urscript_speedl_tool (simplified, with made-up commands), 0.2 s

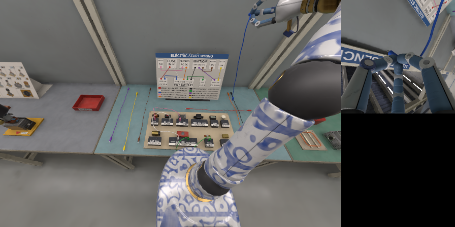R 324 139 573, -47 38 80, -88 -8 -47, 1, tips 0 -10 146, 9 1 143, -5 4 142. Base. Head 0 55. Camera 771, 0 82 57, 100 0 0

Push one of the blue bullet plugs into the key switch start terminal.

speedl(in_tool([0.000, 0.000, 0.000, 0.00, 0.00, 0.00]), a=5)
rq_move(255)
set_thumb([0.000, 0.000, 0.000])
set_index([0.000, 0.000, 0.000])
set_middle([0.000, 0.000, 0.000])
set_base([-0.054, 0.116, -0.01])
set_head([0.00, 0.00])
